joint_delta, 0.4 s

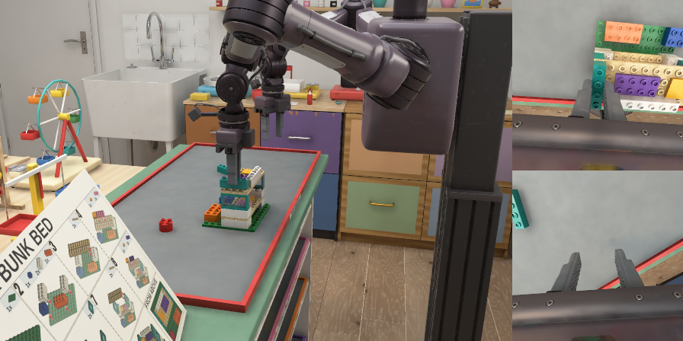R joints 129 63 -135 115 -75 12 -9, 422 -317 117, 0 0 -100, -55 -84 0, 44. L joints 121 38 -120 120 -70 16 -12, 409 144 133, 0 0 -100, -1 -100 0, 14. Torso joints 685. Base. Camera 84 1235 530, 23 -92 -32, -97 -24 0

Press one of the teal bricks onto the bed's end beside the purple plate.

R499500500500501499500500 L501499501499499502500493 B500500500
